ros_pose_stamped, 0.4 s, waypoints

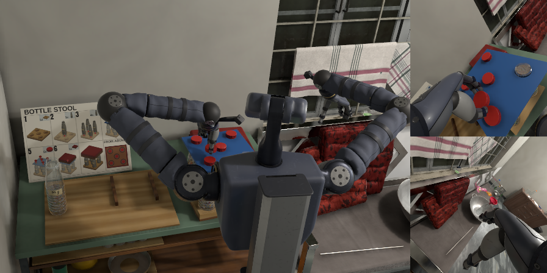R 522 -397 303, 0 0 -100, 38 -92 0, 96, tips 15 -12 123, 21 106 124, 4 106 125, -12 107 122, -28 104 102. L 372 113 282, -1 1 -100, -98 19 1, 35, tips 15 -21 124, 24 -70 125, 6 -71 125, -10 -43 56, -22 -42 51. Base. Camera -1090 390 1255, 84 -14 -53, -14 -99 5
right_pose: {position: {x: 0.5220, y: -0.3974, z: 0.3033}, orientation: {x: 0.981, y: 0.194, z: -0.002, w: 0.002}}
right_gripper: {position: 0.0960}
right_thumb: {thumb_x: 0.0152, thumb_y: -0.0123, thumb_z: 0.1230}
right_index: {index_x: 0.0208, index_y: 0.1061, index_z: 0.1241}
right_middle: {middle_x: 0.0040, middle_y: 0.1062, middle_z: 0.1255}
right_ring: {ring_x: -0.0124, ring_y: 0.1066, ring_z: 0.1219}
right_little: {little_x: -0.0281, little_y: 0.1044, little_z: 0.1022}
left_pose: {position: {x: 0.3723, y: 0.1130, z: 0.2823}, orientation: {x: 0.637, y: -0.771, z: -0.005, w: 0.000}}
left_gripper: {position: 0.0347}
left_thumb: {thumb_x: 0.0150, thumb_y: -0.0206, thumb_z: 0.1242}
left_index: {index_x: 0.0240, index_y: -0.0697, index_z: 0.1253}
left_middle: {middle_x: 0.0060, middle_y: -0.0709, middle_z: 0.1253}
left_ring: {ring_x: -0.0101, ring_y: -0.0429, ring_z: 0.0559}
left_little: {little_x: -0.0220, little_y: -0.0416, little_z: 0.0507}
base: {forward: 0.0000, left: 0.0000, turn_left: 0.000}

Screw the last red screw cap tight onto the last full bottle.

right_pose: {position: {x: 0.5222, y: -0.3975, z: 0.3031}, orientation: {x: 0.981, y: 0.195, z: -0.002, w: 0.001}}
right_thumb: {thumb_x: 0.0149, thumb_y: -0.0120, thumb_z: 0.1231}
right_index: {index_x: 0.0207, index_y: 0.1059, index_z: 0.1242}
right_middle: {middle_x: 0.0040, middle_y: 0.1059, middle_z: 0.1257}
right_ring: {ring_x: -0.0124, ring_y: 0.1067, ring_z: 0.1219}
left_pose: {position: {x: 0.3702, y: 0.0272, z: 0.2816}, orientation: {x: 0.855, y: -0.519, z: -0.003, w: 0.003}}
left_gripper: {position: 0.0197}
left_thumb: {thumb_x: 0.0165, thumb_y: -0.0407, thumb_z: 0.1197}
left_index: {index_x: 0.0228, index_y: -0.0604, index_z: 0.1231}
left_middle: {middle_x: 0.0057, middle_y: -0.0614, middle_z: 0.1223}
left_ring: {ring_x: -0.0103, ring_y: -0.0432, ring_z: 0.0559}
left_little: {little_x: -0.0213, little_y: -0.0408, little_z: 0.0514}
base: {forward: 0.0000, left: 0.0000, turn_left: 0.001}
